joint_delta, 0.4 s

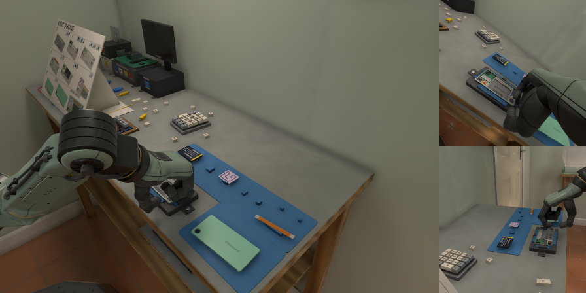R joints 70 3 127 36 -109 -41, 327 -309 27, 2 7 -100, 99 -15 0, 11, tips 22 35 129, 23 78 130, 8 52 89, -13 48 79. Torso joints 554. Camera 40 -660 461, 67 48 -56, 58 -82 -2

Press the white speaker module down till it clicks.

R501499505497497498501t500500500i500500500m500500500r500500501
